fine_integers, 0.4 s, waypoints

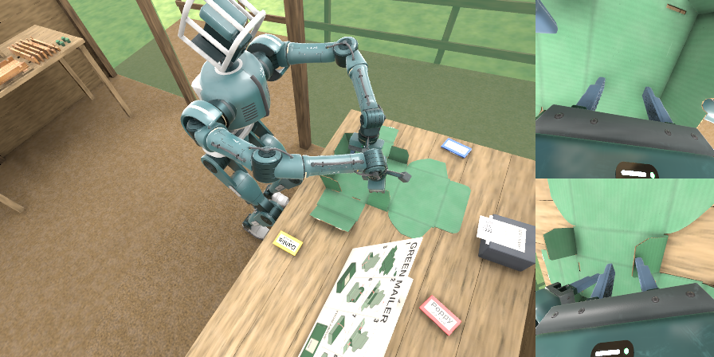R 631 -53 874, 12 36 -92, 29 -90 -31, 37. L 537 28 837, -1 -16 -99, -100 -2 1, 66. Base. Camera 707 -668 1744, -41 43 -80, 84 51 -16
63120,-5332,87417,-27553,-3810,-2477,3711,53690,2843,83703,21604,-21079,1539,6605,0,0,0

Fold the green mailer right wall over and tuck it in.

58991,-5610,89513,-26267,-12429,-2337,8011,54726,9482,90482,24999,-16824,1116,6377,-8,-6,-2
